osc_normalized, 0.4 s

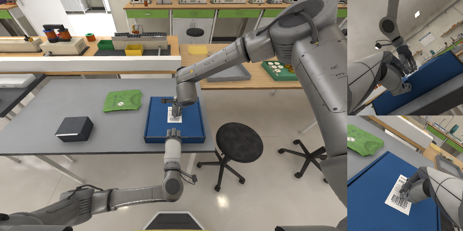R 619 -6 75, -10 13 -99, 99 0 -10, 0, tips 18 46 134, 25 57 135, 6 53 134, -12 55 131. L 485 -9 61, 82 1 -57, -57 0 -82, 27, tips 15 -29 134, 25 -72 135, 7 -72 135, -11 -73 132. Base. Head 0 49. Camera 133 0 624, 66 0 -75, 0 -100 0

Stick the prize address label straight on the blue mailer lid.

[-0.048, 0.007, -0.002, 0.000, 0.000, 0.000, 1.00, 0.000, 0.000, 0.000, 0.000, 0.000, 0.000, 0.000, 0.000, 0.000, 0.000, 0.000, 0.000, 0.000, 0.000, 0.000, 0.000, 0.000, 0.000, 0.48, 0.000, 0.001, 0.007, 0.000, 0.000, 0.000, 0.000, 0.000, 0.000, 0.000, 0.000, 0.000, 0.000, 0.000, 0.000, 0.000, 0.000]
